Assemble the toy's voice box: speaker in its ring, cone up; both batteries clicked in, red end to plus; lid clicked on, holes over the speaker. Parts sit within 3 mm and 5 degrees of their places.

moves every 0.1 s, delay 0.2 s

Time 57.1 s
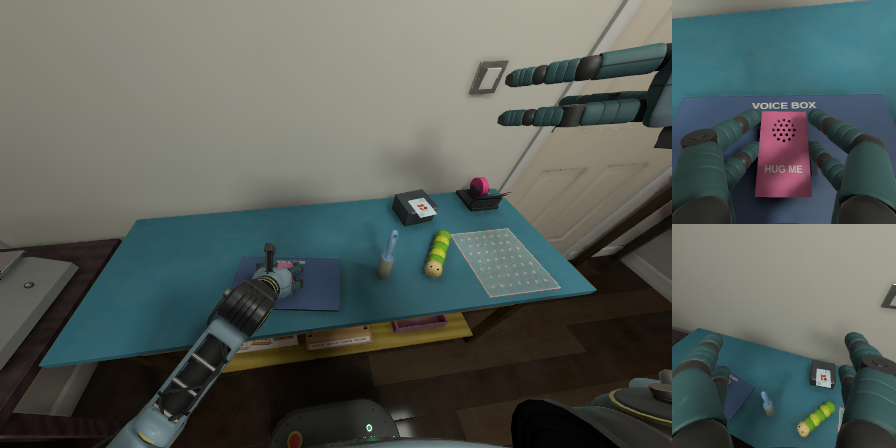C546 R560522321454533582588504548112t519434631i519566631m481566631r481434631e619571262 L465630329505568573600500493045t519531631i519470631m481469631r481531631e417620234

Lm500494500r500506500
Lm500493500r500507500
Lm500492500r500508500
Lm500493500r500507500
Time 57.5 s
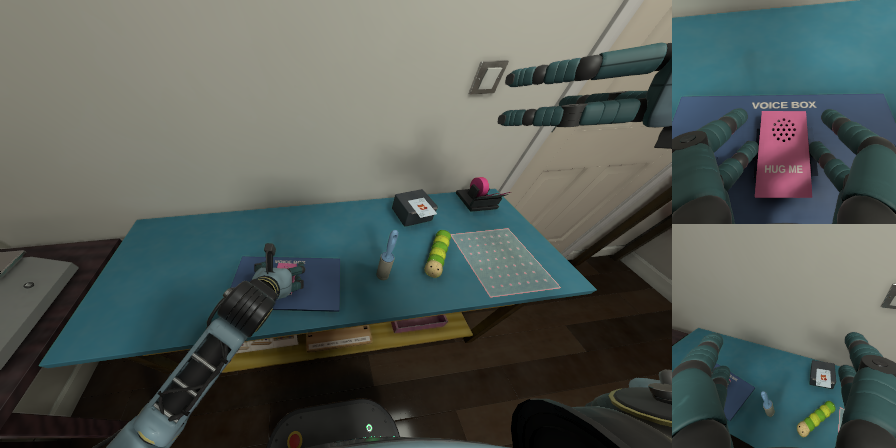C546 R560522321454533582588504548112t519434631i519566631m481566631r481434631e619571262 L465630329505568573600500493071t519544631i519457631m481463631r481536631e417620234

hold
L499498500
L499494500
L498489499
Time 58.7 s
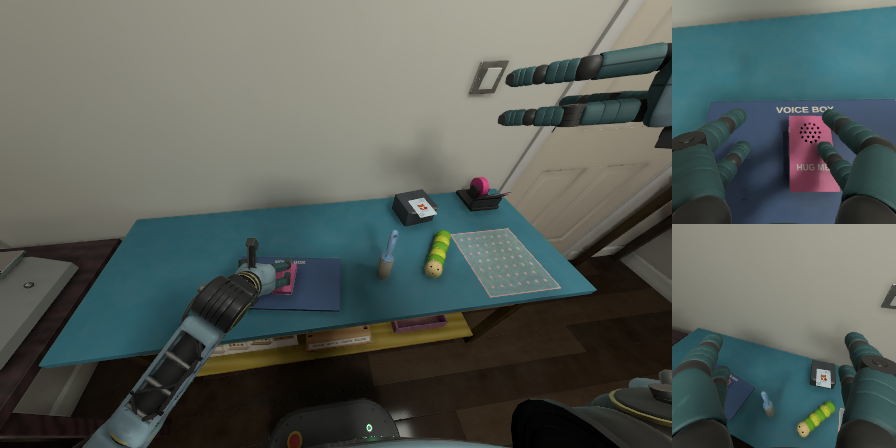C546 R560522321454533582588504548112t519434631i519566631m481566631r481434631e619571262 L455626329506568573600499493071t519544631i519456631m481457631r481543631e410617232

L495515499
L496517499
L497517499
L498515499r500496501
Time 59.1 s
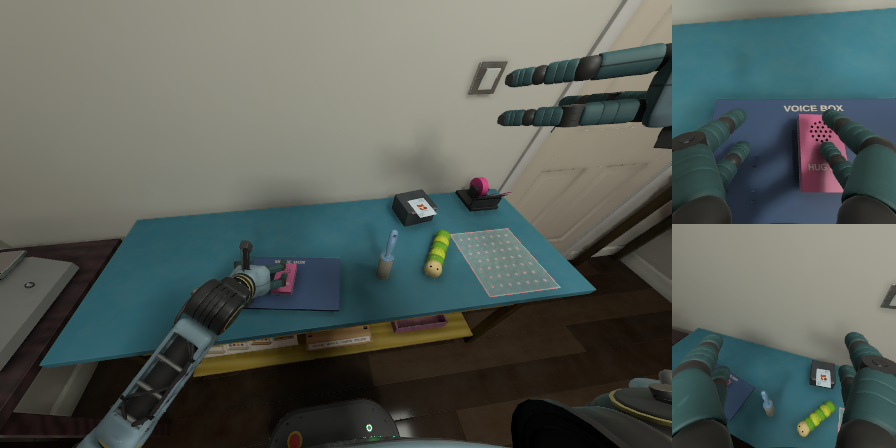C546 R560521321453533582587504549112t519434631i519566631m481566631r481434631e619570264 L453627329506567574600497495071t519544631i519456631m481457631r481547630e409616229

L499511499498500505500r500495501
L500507499
L501501499r500494502
L501495499r500493502
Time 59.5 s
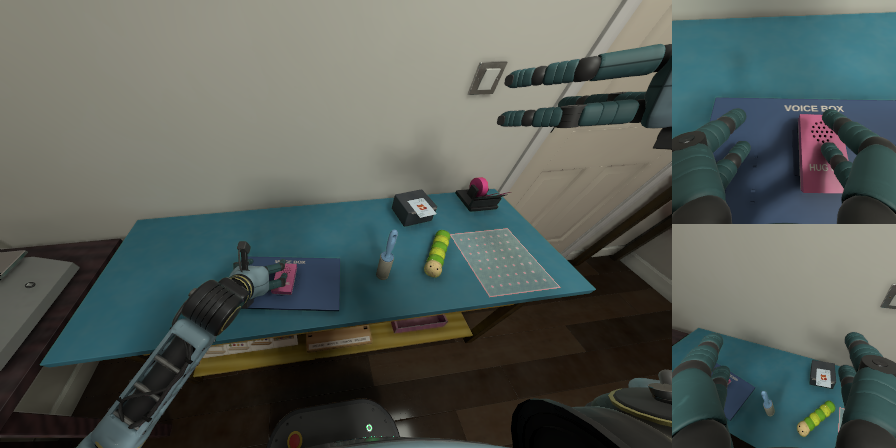C546 R560521321453533582587504549112t519434631i519566631m481566631r481434631e619570264 L453627329507567574600495496071t519544631i519456631m481457631r481547630e409616229

L501488499r500493502
L500483499
L501481499r500498500e499498511
L500483499r500502499
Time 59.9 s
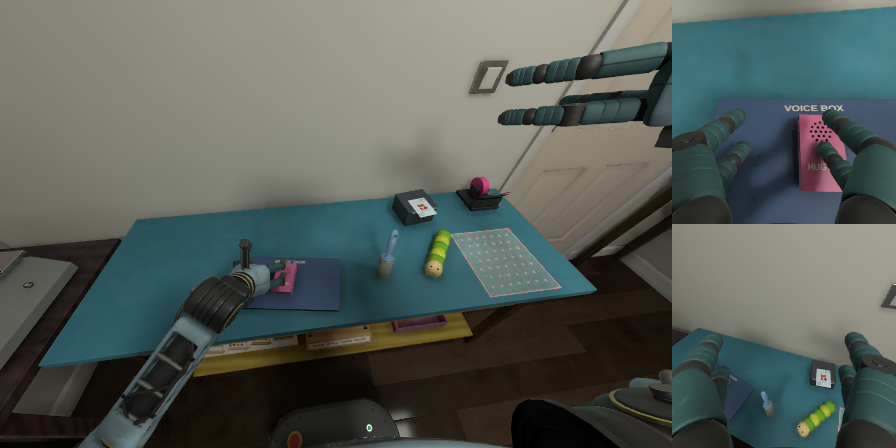C546 R561523323453533582588504548112t519434631i519566631m481566631r481434631e620572265 L454627331505568573600499495071t519544631i519456631m481457631r481541632e411618233

L500489499r500503499
hold
hold
Lr500501500
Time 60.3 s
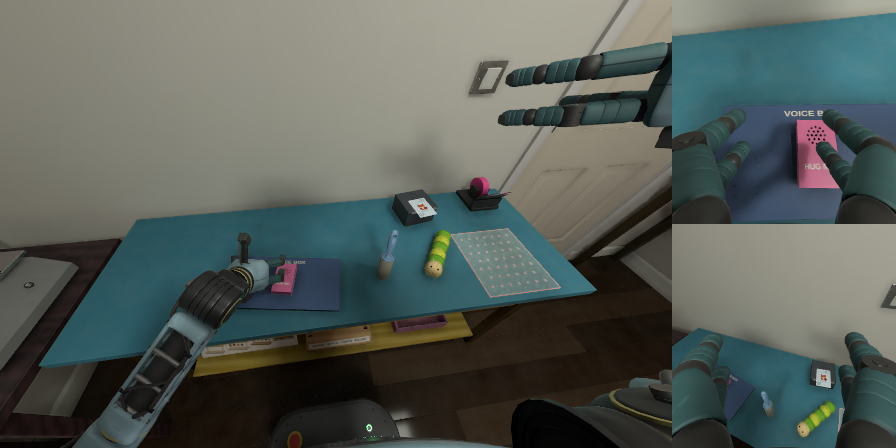C546 R560522321454533582588504548112t519434631i519566631m481566631r481434631e619571262 L454621329504568573600500494071t519544631i519456631m481457631r481543631e409617234

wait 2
L499496499t500512500i500488500m500487500r500513500
L499491499t500520500i500478500m500477500r500523500
L500481499m500480500r500520500
L500472499t500512499m500487499
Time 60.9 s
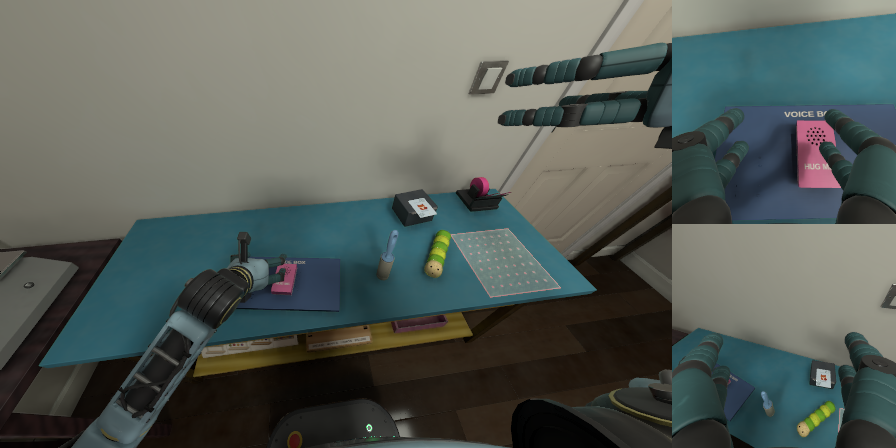C546 R560522321454533582588504548112t519434631i519566631m481566631r481434631e619571262 L454620329504568573600500494091t519554632i519447632m481447632r481554632e409617235

L500461499i500495499
L499453499t500502500e505496533
L499452499r500501500
L499457499
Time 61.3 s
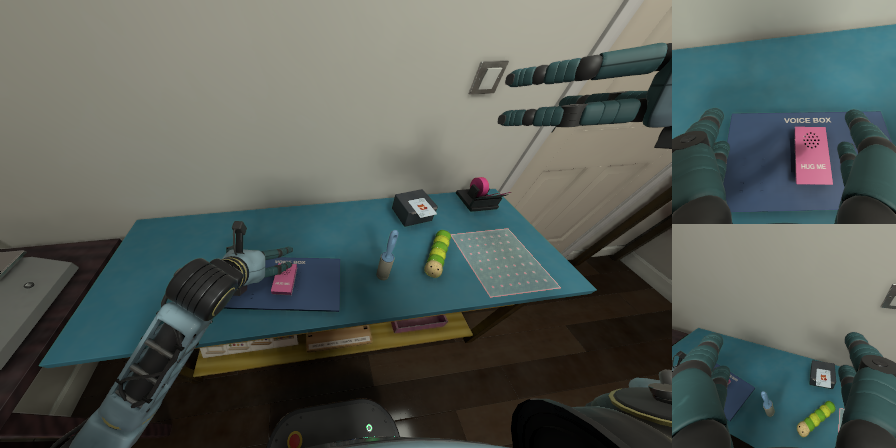C546 R561522321454533582588504548112t519434631i519566631m481566631r481434631e619571262 L454609329505568573600500494112t519566631i519434631m481434631r481566631e411616241

L500467499
L500477499
hold
L499493500
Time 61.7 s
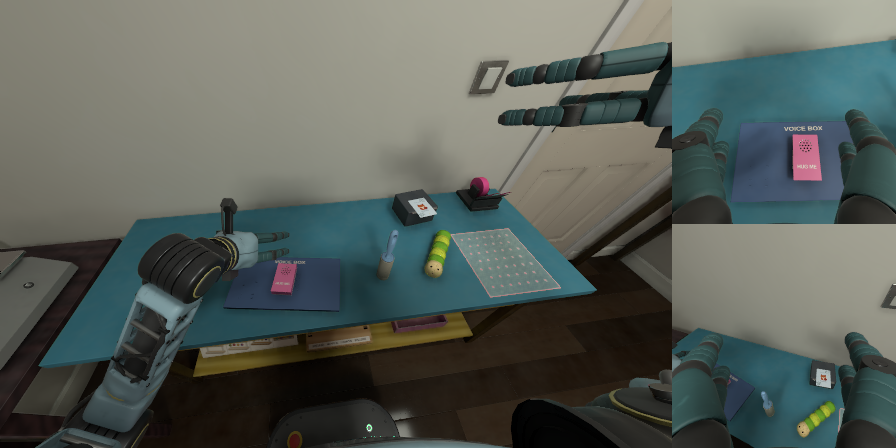C546 R561523323453533582588504548112t519434631i519566631m481566631r481434631e620572265 L455599331504568573600500494112t519566631i519434631m481434631r481566631e414616252

hold
hold
hold
hold
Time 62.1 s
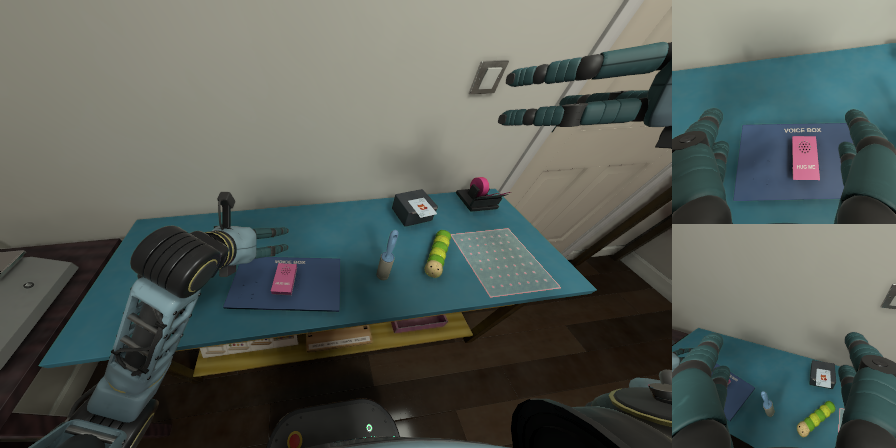C546 R561523323453533582588504548112t519434631i519566631m481566631r481434631e620572265 L455597331504568573600500494112t519566631i519434631m481434631r481566631e415615253

hold
hold
hold
hold
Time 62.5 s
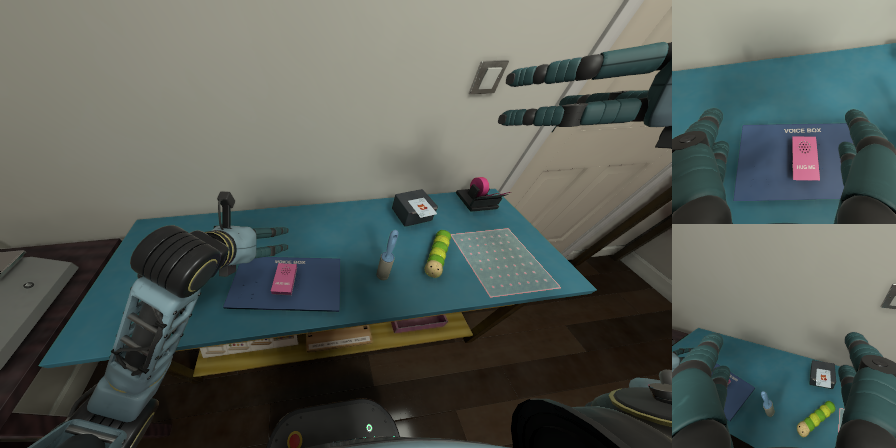C546 R561523323453533582588504548112t519434631i519566631m481566631r481434631e620572265 L454597331504568573600500494112t519566631i519434631m481434631r481566631e415615254

hold
hold
hold
hold
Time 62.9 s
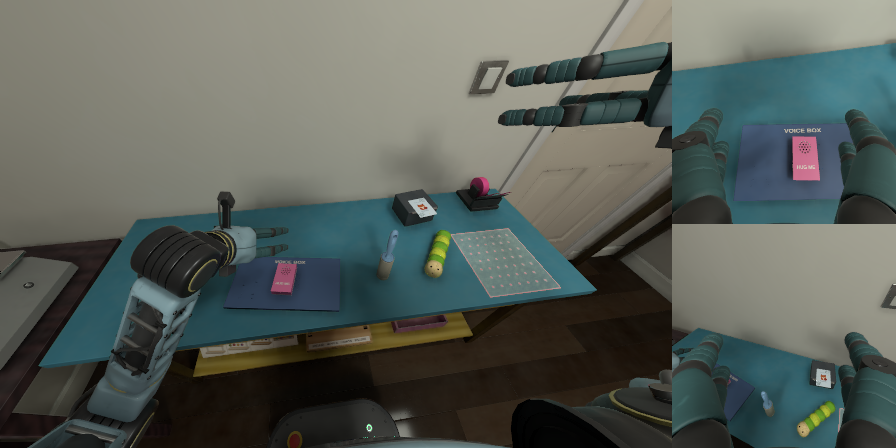C546 R561523323453533582588504548112t519434631i519566631m481566631r481434631e620572265 L454597331504568573600500494112t519566631i519434631m481434631r481566631e415615253

done
